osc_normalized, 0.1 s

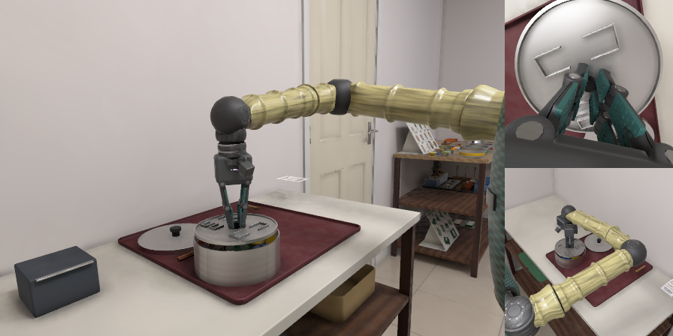R 684 31 120, 0 -1 -100, 81 58 0, 13. Base. Camera 325 672 361, 43 -89 -17, -90 -43 -4

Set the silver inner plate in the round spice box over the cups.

[0.001, -0.001, -0.031, 0.000, 0.000, 0.000, 1.00, 0.000, 0.000, 0.000]
